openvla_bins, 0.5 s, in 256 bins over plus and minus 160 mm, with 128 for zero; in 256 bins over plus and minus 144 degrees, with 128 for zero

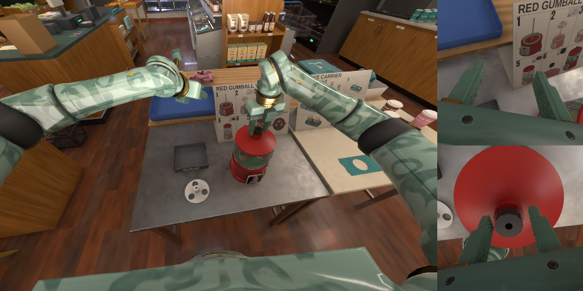R 145 -57 533, 1 64 77, 97 -20 16, 46. L -83 -195 553, 27 -15 95, 94 26 -22, 60. Base. Camera 633, 0 -64 -77

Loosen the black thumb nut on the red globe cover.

128 128 128 128 128 128 23 128 128 128 128 128 128 139 128 128 128
